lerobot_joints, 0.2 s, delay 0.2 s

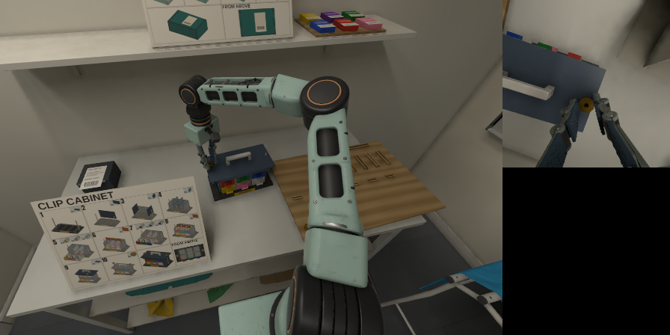R joints 25 70 76 84 -68 80 -166, 579 152 166, 0 0 -100, -65 76 0, 25. Torso joints 425. Base. Head -12 47. Camera -2 118 740, 66 -14 -73, -21 -98 0
{"j1.pos": 24.7, "j2.pos": 69.6, "j3.pos": 76.4, "j4.pos": 84.0, "j5.pos": -68.0, "j6.pos": 79.5, "j7.pos": -166.1, "grip.pos": 18, "t1.pos": 424.5, "forward.pos": 0.0, "left.pos": 0.0, "turn_left.pos": 0.0, "pan.pos": -12.1, "tilt.pos": 47.2}

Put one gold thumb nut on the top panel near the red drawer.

{"j1.pos": 23.9, "j2.pos": 70.2, "j3.pos": 75.7, "j4.pos": 83.2, "j5.pos": -68.5, "j6.pos": 79.0, "j7.pos": -166.1, "grip.pos": 0, "t1.pos": 424.5, "forward.pos": 0.0, "left.pos": -0.3, "turn_left.pos": 0.0, "pan.pos": -12.1, "tilt.pos": 47.2}
